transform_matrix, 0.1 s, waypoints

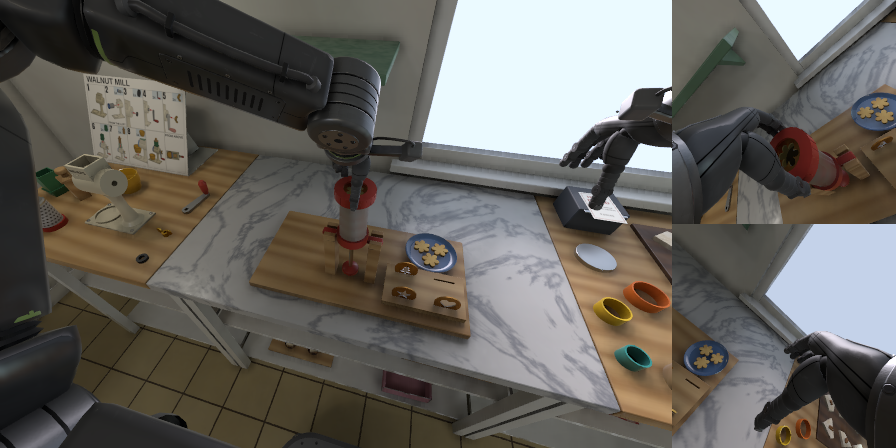R 508 -241 1139, 0 0 -100, 100 0 0, 81, tips 13 -10 103, 18 89 104, 3 90 105, -11 90 102, -24 88 86. L 493 75 1074, 0 0 -100, -100 -9 0, 69, tips 13 2 104, 20 -79 105, 5 -79 105, -8 -34 56, -18 -33 50. Base. Head 14 46. Camera 132 18 1359, 68 17 -72, 25 -97 0
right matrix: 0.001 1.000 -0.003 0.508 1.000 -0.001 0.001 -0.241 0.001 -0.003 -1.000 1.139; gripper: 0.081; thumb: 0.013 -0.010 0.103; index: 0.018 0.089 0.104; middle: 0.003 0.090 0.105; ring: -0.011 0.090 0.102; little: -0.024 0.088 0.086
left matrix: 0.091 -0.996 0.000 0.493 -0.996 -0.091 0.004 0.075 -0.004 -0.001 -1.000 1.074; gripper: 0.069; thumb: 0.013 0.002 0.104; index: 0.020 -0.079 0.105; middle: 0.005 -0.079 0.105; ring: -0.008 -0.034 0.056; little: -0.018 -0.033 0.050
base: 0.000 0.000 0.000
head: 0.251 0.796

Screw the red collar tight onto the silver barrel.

right matrix: 0.001 1.000 -0.001 0.508 1.000 -0.001 0.000 -0.240 0.000 -0.001 -1.000 1.139
left matrix: -0.313 -0.950 0.001 0.493 -0.950 0.313 0.004 0.075 -0.004 0.000 -1.000 1.074; gripper: 0.051; thumb: 0.015 -0.042 0.098; index: 0.019 -0.057 0.105; middle: 0.005 -0.060 0.103; ring: -0.008 -0.034 0.053; little: -0.018 -0.033 0.048
head: 0.240 0.795
